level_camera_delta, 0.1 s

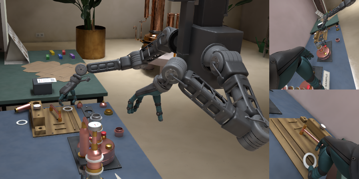R -361 810 1878, 0 100 0, -77 0 -64, 38, tips 15 10 114, 15 83 115, 6 43 74, -10 40 66. L 71 518 1149, 0 100 0, 82 0 -58, 96, tips 15 12 123, 21 -106 124, 4 -106 125, -13 -107 122. Base. Camera 851, 2 35 94, 100 -5 0

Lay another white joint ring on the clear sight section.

R501503500501500501501t500500500i500500500m500500500r500500499 L500500500
